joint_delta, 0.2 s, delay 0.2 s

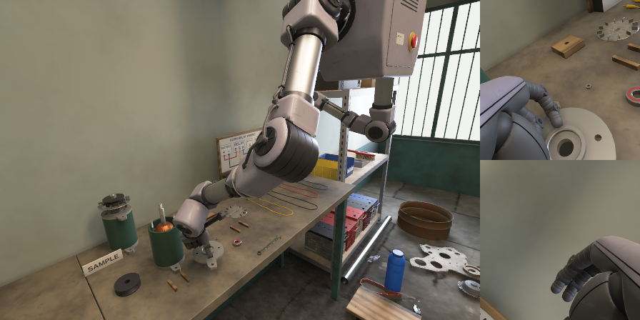R joints -4 11 124 40 -35 -23, 544 -221 428, 71 29 -65, 60 24 76, 36, tips 15 22 124, 23 73 126, 5 73 125, -11 40 66, -27 38 59. L joints -24 35 85 72 -35 -34, 274 424 59, -9 -23 -97, -98 20 4, 24, tips 14 -20 109, 23 -73 110, 5 -45 63, -12 -42 56, -28 -40 51. Torso joints 713. Base. Camera -305 738 556, 74 -61 -29, -65 -76 -6

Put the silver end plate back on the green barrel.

R500499500499500499501t500500500i500500500r500500499l500500500 L436572677357501777485t504482494i499517493m500500500r500500500l500500500 B500500500
